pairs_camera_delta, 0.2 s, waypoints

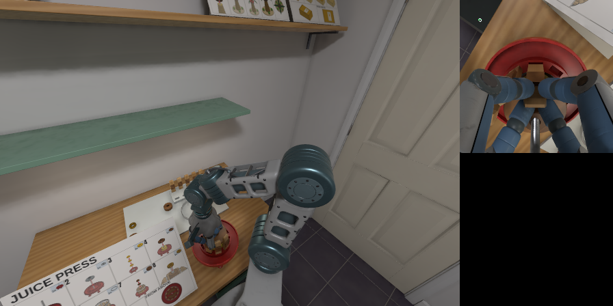R -85 323 629, 1 83 56, -44 -50 75, 14, tips 0 -17 156, 16 0 157, 0 16 157, -16 0 157. Base. Camera 781, 0 -83 -55

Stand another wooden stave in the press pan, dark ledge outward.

position x=+0 y=+10 z=+7 rotation rx=-0.5 ry=+0.0 rz=+0.6 grip=-14 thumb thumb_x=+0 thumb_y=+11 thumb_z=-6 index index_x=-18 index_y=+0 index_z=-11 middle middle_x=+0 middle_y=-18 middle_z=-11 ring ring_x=+19 ring_y=+0 ring_z=-11 | base forward=+0 left=+0 turn_left=+0.0
